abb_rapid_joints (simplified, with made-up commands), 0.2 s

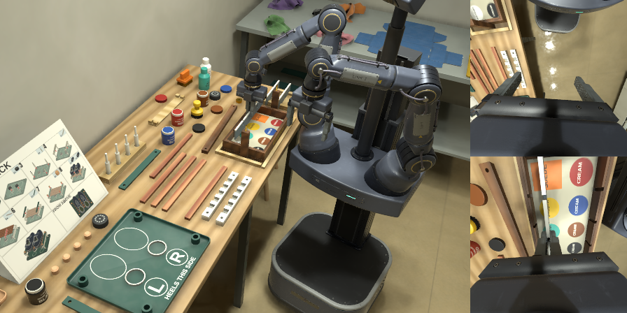R joints 58 -21 -6 129 -13 54 -70, 131 -430 103, 0 -1 -100, -21 98 -1, 5. L joints -46 33 10 64 -17 100 54, 371 -72 321, 0 0 -100, 0 100 0, 110. Torso joints 447. Base. Camera 1496 424 1175, -65 -43 -63, -59 81 5
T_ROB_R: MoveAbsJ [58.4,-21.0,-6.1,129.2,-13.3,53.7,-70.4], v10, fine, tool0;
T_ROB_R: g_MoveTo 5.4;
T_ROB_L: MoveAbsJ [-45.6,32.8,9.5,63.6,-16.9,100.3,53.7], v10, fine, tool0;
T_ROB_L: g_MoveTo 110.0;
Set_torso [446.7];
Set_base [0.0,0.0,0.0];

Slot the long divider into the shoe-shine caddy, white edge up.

T_ROB_R: MoveAbsJ [58.4,-26.8,-4.4,135.9,-13.7,53.7,-68.3], v300, fine, tool0;
T_ROB_R: g_MoveTo 0.0;
T_ROB_L: MoveAbsJ [-45.6,32.8,9.5,63.8,-16.9,100.2,53.8], v10, fine, tool0;
